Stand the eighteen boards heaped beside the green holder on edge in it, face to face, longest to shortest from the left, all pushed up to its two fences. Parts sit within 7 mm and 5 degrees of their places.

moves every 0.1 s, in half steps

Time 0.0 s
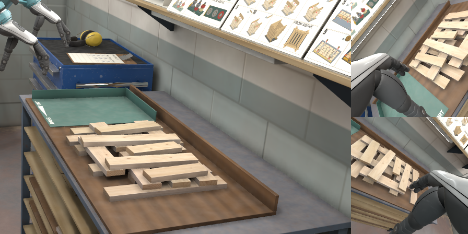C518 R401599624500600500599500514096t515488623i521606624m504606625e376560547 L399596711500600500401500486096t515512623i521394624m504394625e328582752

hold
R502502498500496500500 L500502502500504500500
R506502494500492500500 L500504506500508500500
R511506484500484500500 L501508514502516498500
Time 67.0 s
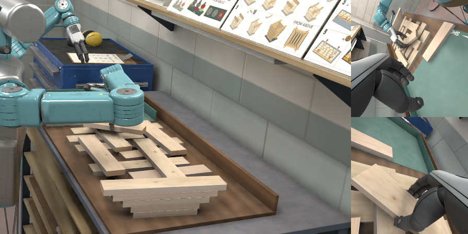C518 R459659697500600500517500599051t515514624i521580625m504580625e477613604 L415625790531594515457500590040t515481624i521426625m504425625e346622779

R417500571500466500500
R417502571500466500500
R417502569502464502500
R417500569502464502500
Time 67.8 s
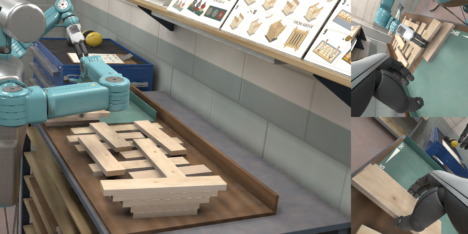C518 R424660727500600499466501594051t515514624i521580625m504580625e463615640 L415625790531594515457500590040t515481624i521426625m504425625e346622779

R452526540502480500500
R473530521
R490524508502496500500
R500512500
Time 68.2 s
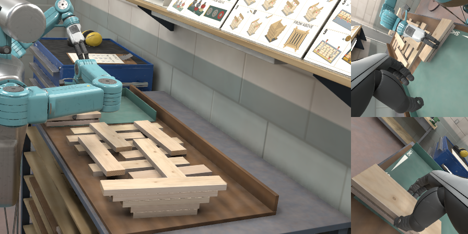C518 R417665733500600500458500591051t515514624i521580625m504580625e457619646 L415625790531594514457500590040t515481624i521426625m504425625e346622779

hold
R500500500
hold
hold
Rt500521497i500486498m501492499
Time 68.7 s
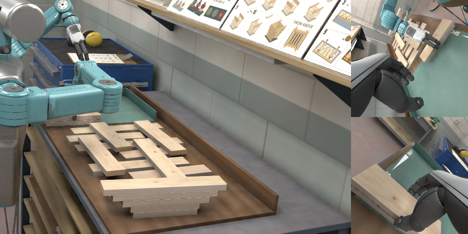C518 R417666733500600500458500591051t515514624i521580625m504580625e458620646 L415625790531594514457500590040t515481624i521426625m504425625e346622779

R502500500t501500500i500499500m500499500
Rt500499500i500501500m500501500
R500500500t500499500i500502500m500502500
Rt500499500i500502500m500502500
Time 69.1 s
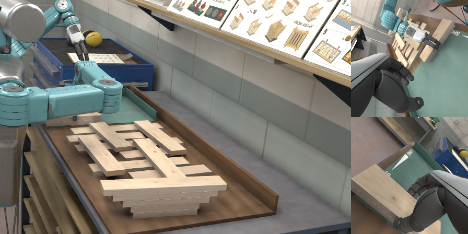C518 R417666733500600500458500591057t515510625i521582625m504582625e458620646 L415625790531594514457500590040t515481624i521426625m504425625e346622779

Rt500499500i500503500m500503500
Rt500492499i500508500m500508500
Ri500507500m500507500
Rt500496500i500503500m500503500
hold
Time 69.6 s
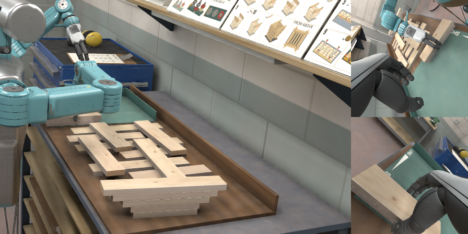C518 R417666733500600500458500591070t515504624i521589625m504589625e458620646 L415625790531594514457500590040t515481624i521426625m504425625e346622779

hold
Rt500501500
R500496500t500501500
R500486500
R504472496500504500500
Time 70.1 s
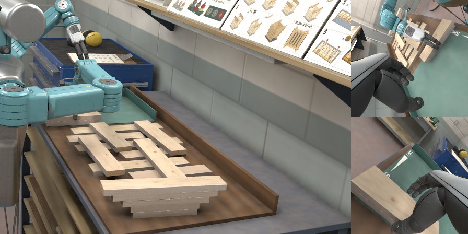C518 R417664733500600500458500591069t515505624i521588626m504589625e458619646 L415625790531594514457500590040t515481624i521426625m504425625e346622779

R510458490500510500500
R519462481500518500500
R527478473500528500500
R531494467500536500500e525472465
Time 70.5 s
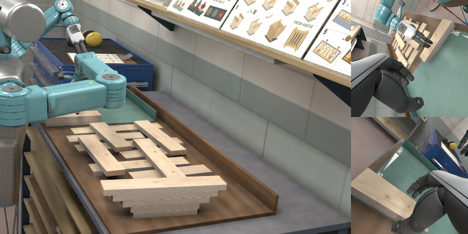C518 R422657728500600500473500596069t515505624i521588626m504589625e461614642 L415625790531594514457500591040t515481624i521426625m504425625e346622779

R535498465500538500500
R535500463498538500500
R535500463498538500500
R535498463500538500500
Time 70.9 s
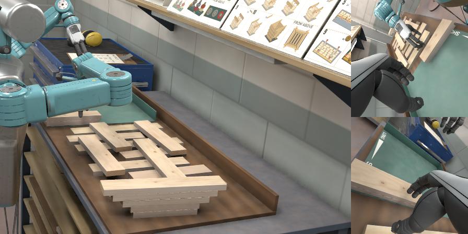C518 R429657721500600500501500600069t515505624i521588626m504589625e466610634 L415625790531594514457500591040t515481624i521426625m504425625e346622779

R535498463500538500500
R535498463500538500500
R535498463498538500500
R535498463498538500500e509484476
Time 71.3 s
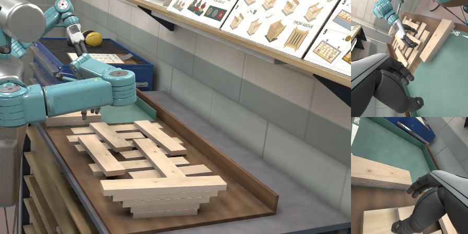C518 R437657713500600500529500596069t515505624i521588626m504589625e469607627 L415625790531594514457500591040t515481624i521426625m504425625e346622779

R535498463500538500500e509482474
R535498463500538500500
R537498463498538500500
R535498463498538500500
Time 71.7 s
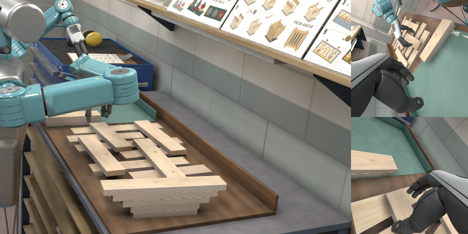C518 R445656705500600500555500584069t515505624i521588626m504589625e471605622 L415625790531594514457500591040t515481624i521426625m504425625e346622779

R535498463500538500500
R535498463500538500500
R535500463500538500500
R533500465498536498500
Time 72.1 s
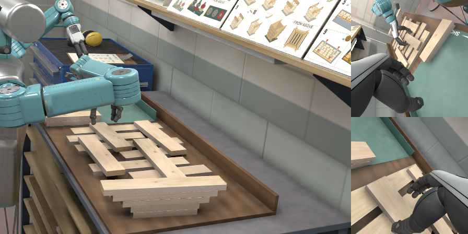C518 R452656697500600501576500565069t515505624i521588626m504589625e472604618 L415625790531594514457500591040t515481624i521426625m504425625e346622779

R533498467498534498500e500490490
R527498471498530500500e500488490
R521498479500522500500
R512500488500512500500
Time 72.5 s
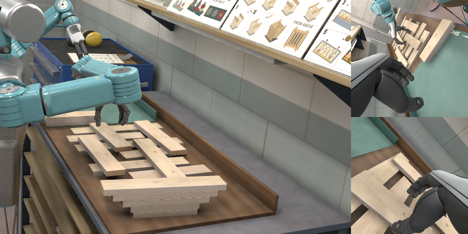C518 R458656691500600500587500549069t515505624i521588626m504589625e473602616 L415625790531594514457500591040t515481624i521426625m504425625e346622779

hold
hold
hold
hold
R500530500
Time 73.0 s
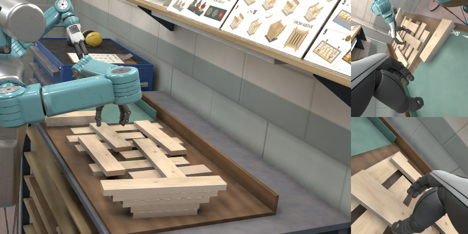C518 R458656691500600500587500548069t515505624i521588626m504589625e473602615 L415625790531594514457500590040t515481624i521426625m504425625e346622779

R500556500
R500556500
R500538500
R500520500
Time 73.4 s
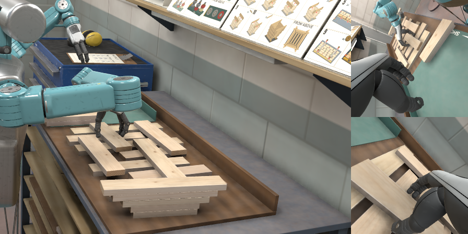C518 R458666691500600500587500549069t515505624i521588626m504589625e474608616 L415625790531594514457500590040t515481624i521426625m504425625e346622779

hold
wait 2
Rt500505500i500496500m500495500
R500502500
Rt500505500i500496500m500495500
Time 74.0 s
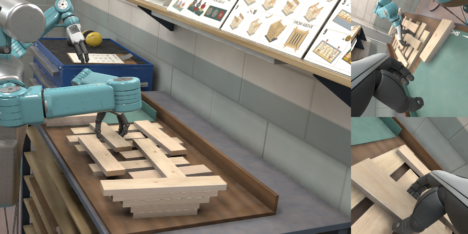C518 R458667691500600500587500549062t515508624i521585625m504585625e474609616 L415625790531594514457500590040t515481624i521426625m504425625e346622779

Rt500505500i500495500m500495500
Rm500495500
Rt500504500i500495500m500495500
Rt500501500i501500500m500499500
Rt501515499i500491499m500495499
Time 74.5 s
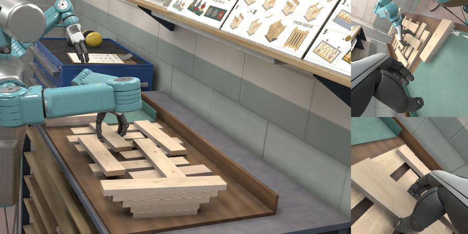C518 R458667691500600500587500549053t515512625i521580625m504581626e474609616 L415625790531594514457500590040t515481624i521426625m504425625e346622779

Rt502530494i500482497m501491497
Rt503540489i499475494m501486496
R500496500i499476495
R500490500t503540488i499473494m500484496
R496468504500496500500e496476500
R490450512500488500500e494466500
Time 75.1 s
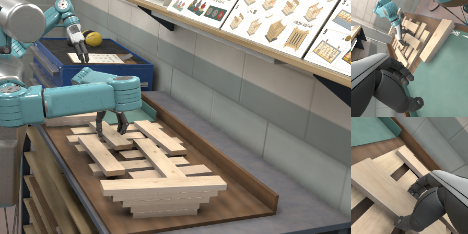C518 R458664691500600500587500549051t516514624i521580625m504580625e473607616 L415625790531594514457500590040t515481624i521426625m504425625e346622779

R479454521500478500500
R473472529500470500500
R469488533500466500500
R465496537500464500500
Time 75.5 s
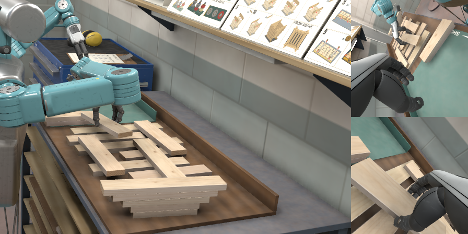C518 R452658697500600500575500566051t516514624i521580625m504580625e472604618 L415625790531594514457500590040t515481624i521426625m504425625e346622779

R463498537500462500500
R465498537500462500500
R465500535500462500500
R465500535500462500500e493506520
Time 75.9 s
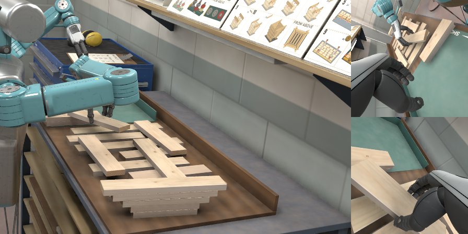C518 R445657705501600499554500584051t516514624i521580625m504580625e471605622 L415625790531594514457500590040t515481624i521426625m504425625e346622779

R465500537500462502500e491502522
R465498537502462502500
R465498537502462500500
R465498537502464500500
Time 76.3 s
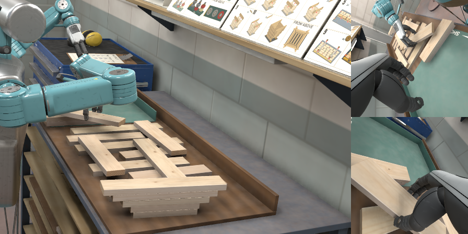C518 R437657713500600500528500596051t516514624i521580625m504580625e469606627 L415625790531594514457500590040t515481624i521426625m504425625e346622779

R465500537500462500500
R465500535500462500500
R465500535500462500500
R465498537500462500500
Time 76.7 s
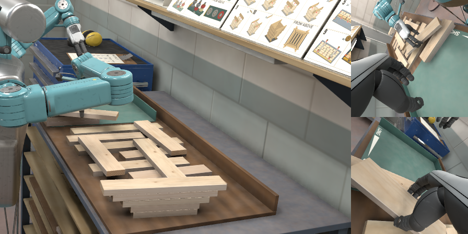C518 R429657720501600499500501600051t516514624i521580625m504580625e466609633 L415625790531594514457500590040t515481624i521426625m504425625e346622779

R465498537500464502500
R465500537502464502500
R467500535502462500500
R467500535502464500500
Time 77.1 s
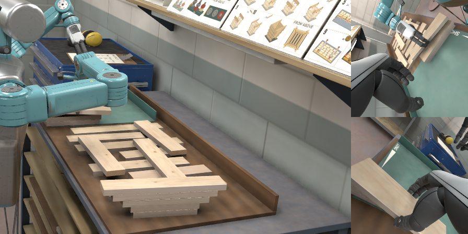C518 R422657728500600500473500596051t516514624i521580625m504580625e462613641 L415625790531594515457500590040t515481624i521426625m504425625e346622779

R473506527500472500500e475510531
R481514519500480500500
R490518510500488500500
R496518504 L500500500
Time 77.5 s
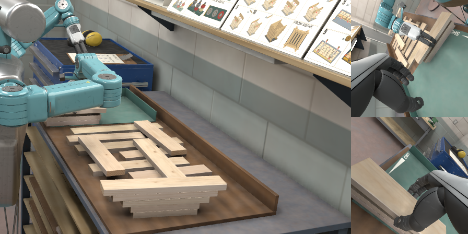C518 R417660733500600500458500591051t516514624i521580625m504580625e457616646 L415625790531594514457500590040t515481624i521426625m504425625e346622779

R500512502
R500504500
hold
hold
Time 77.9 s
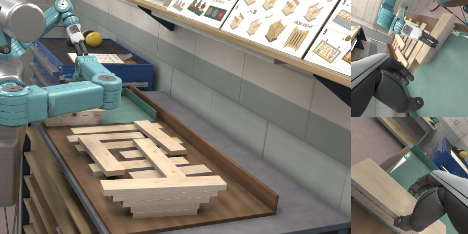C518 R417661733500600500458500591051t516514624i521580625m504580625e457617646 L415625790531594514457500590040t515481624i521426625m504425625e346622779

hold
R500500500t501521497i500486499m500492499
Rt501500500i500499500m500499500
R500502500t500499500i500501500m500501500
Rt500499500i500501500m500502500
Rt500499500i500502500m500502500
Rt500499500i500503500m500503500
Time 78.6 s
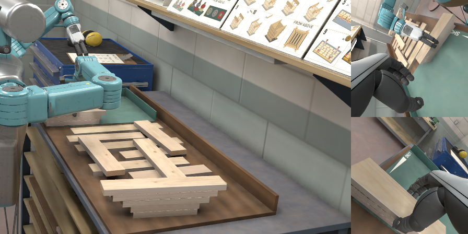C518 R417662733500600500458500591057t516510625i521583626m504583625e457617646 L415625790531594514457500590040t515481624i521426625m504425625e346622779

Rt500492499i500508500m500508500
Rm500507500
Rt499495500i500504500m500503500
Rt499500500i500499500
Ri500499500
hold
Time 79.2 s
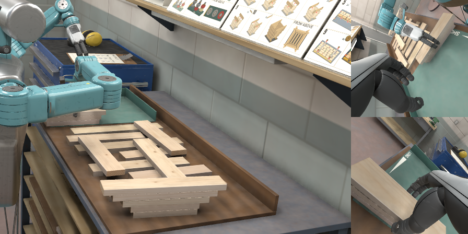C518 R417662733500600500458500591069t515504624i521589626m504589625e457617646 L415625790531594514457500590040t515481624i521426625m504425625e346622779

R500492500
R502476498
R504466490500494500500e506476492
R511462476500486500500e515468481
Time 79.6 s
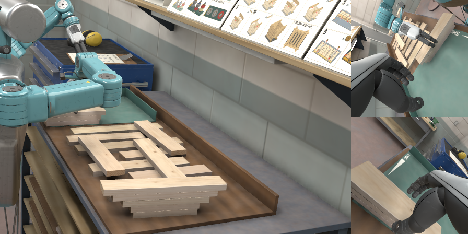C518 R418657732500600500456500590069t515505624i521589626m504589625e458614645 L415625790531594514457500590040t515481624i521426625m504425625e346622779

R520470459500478500500e525474467
R526486439500468500500e536488451
R533500427500462500500e540502445
R535504425500460500500e538516443
